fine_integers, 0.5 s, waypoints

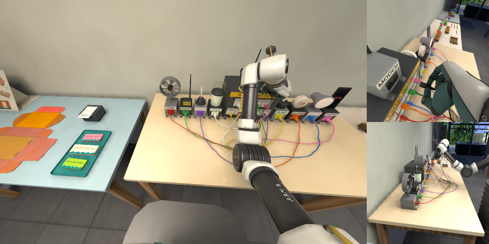R 620 -362 240, 47 0 -88, 0 -100 0, 0, tips 17 35 106, 19 57 108, 7 45 63, -10 43 56, -22 41 51. Base. Camera 96 3 582, 67 6 -74, 8 -100 -1
62041,-36212,23986,-30474,-45,-7593,14,1746,3549,10562,1854,5660,10766,677,4465,6265,-1009,4337,5578,-2171,4148,5079,0,0,0

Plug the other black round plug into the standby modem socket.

67065,-35197,22552,-30870,207,-6191,6,1967,5404,9428,2253,3858,9552,677,4417,6301,-1017,4307,5570,-2101,4066,5152,-5,9,-1
